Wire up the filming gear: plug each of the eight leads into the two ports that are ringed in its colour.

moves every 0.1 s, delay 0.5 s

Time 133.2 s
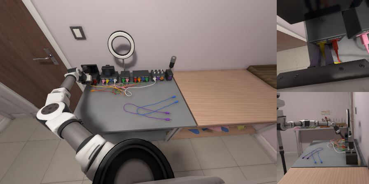C548 R390642413497584554600500505012e418581295

R501499499
R501496491500499500500
R501493482500497500500
R501492476500491500503
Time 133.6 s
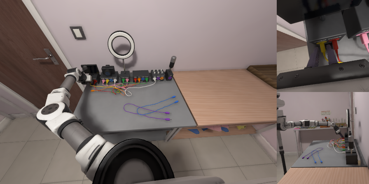C548 R390642413498584554600500505023e418582295

R503493476500486500500
R503493478500482499500
R503494480500481499500
R503494481500480499500
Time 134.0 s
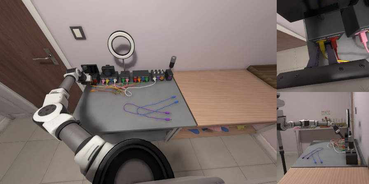C548 R390641411497584554600500506023e416581293

R504495481500480500500
R504496480500480500500
R505496481500481500500
R505496481499481499500e503480498
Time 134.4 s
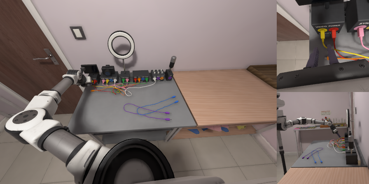C548 R391638401487584552597499526026e411573283

R506496481499480499500e504481500
R508497482500480500500e503487501
R509498483500480500500e503490502
R510500483500480500500
